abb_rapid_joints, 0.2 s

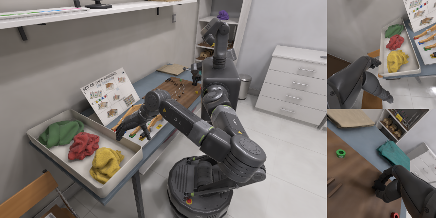R joints 97 120 -123 103 41 -68 110, 112 -705 24, 0 0 -100, -30 -96 0, 21, tips 15 28 124, 24 64 126, 6 65 125, -10 40 63, -21 39 57. L joints 66 101 -42 131 86 -71 36, 354 381 295, 0 0 -100, -100 0 0, 96, tips 15 12 123, 21 -106 124, 4 -106 125, -13 -107 122, -28 -104 102. Torso joints 252. Base. Camera 145 896 806, 14 -81 -57, -99 -17 0
T_ROB_R: MoveAbsJ [97.1,120.1,-123.2,102.6,40.7,-68.4,110.4], vmax, fine, tool0;
T_ROB_R: g_MoveTo 21.2;
T_ROB_R: Set_thumb [15.2,28.1,124.2];
T_ROB_R: Set_index [24.1,64.0,125.5];
T_ROB_R: Set_middle [6.2,64.6,125.2];
T_ROB_R: Set_ring [-9.6,40.0,63.2];
T_ROB_R: Set_little [-20.9,39.1,57.0];
T_ROB_L: MoveAbsJ [65.5,100.8,-42.0,131.2,86.1,-70.5,35.9], vmax, fine, tool0;
T_ROB_L: g_MoveTo 96.0;
T_ROB_L: Set_thumb [15.1,12.0,123.1];
T_ROB_L: Set_index [21.1,-105.7,124.2];
T_ROB_L: Set_middle [4.0,-106.2,125.3];
T_ROB_L: Set_ring [-12.5,-106.9,121.5];
T_ROB_L: Set_little [-28.1,-104.4,102.2];
Set_torso [252.2];
Set_base [0.0,0.0,0.0];

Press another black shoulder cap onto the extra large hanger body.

T_ROB_R: MoveAbsJ [96.9,120.3,-122.6,102.9,40.8,-68.8,110.2], vmax, fine, tool0;
T_ROB_R: g_MoveTo 6.1;
T_ROB_R: Set_thumb [16.1,44.8,119.3];
T_ROB_R: Set_index [22.0,53.9,122.4];
T_ROB_R: Set_middle [5.5,55.6,122.3];
T_ROB_R: Set_ring [-9.6,40.0,60.2];
T_ROB_R: Set_little [-20.2,39.6,55.2];
Set_base [0.2,0.0,0.0];
